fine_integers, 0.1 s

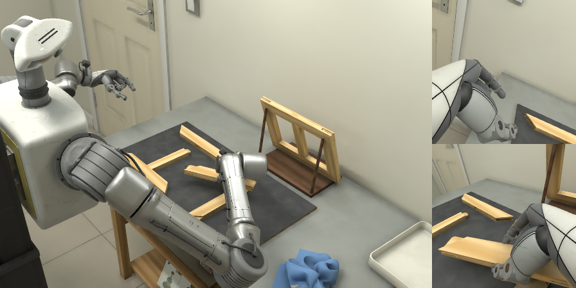R 561 -74 71, -29 56 -78, 88 47 0, 21, tips 14 24 134, 16 74 135, 7 48 68, -11 47 60. L 523 419 180, 44 -69 -57, -85 -53 0, 32, tips 13 -18 134, 16 -84 135, 7 -47 80, -11 -43 71. Base. Camera -292 -1088 1089, 53 64 -56, 77 -64 0
56087,-7431,7136,-13032,-21584,-4588,2099,1422,2396,13388,1571,7391,13509,720,4839,6784,-1082,4680,6018,52325,41930,18038,21408,-11860,11204,3168,1315,-1755,13410,1647,-8359,13522,662,-4729,7982,-1058,-4333,7107,0,0,0

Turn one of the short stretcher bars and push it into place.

55939,-6278,7174,-11164,-22363,-3916,560,1422,5005,12596,1987,4857,12701,719,4791,6823,-1081,4687,6021,52328,41961,18020,21400,-11858,11204,3171,1301,-1768,13410,1650,-8362,13520,663,-4730,7992,-1063,-4393,7095,-1,0,-4
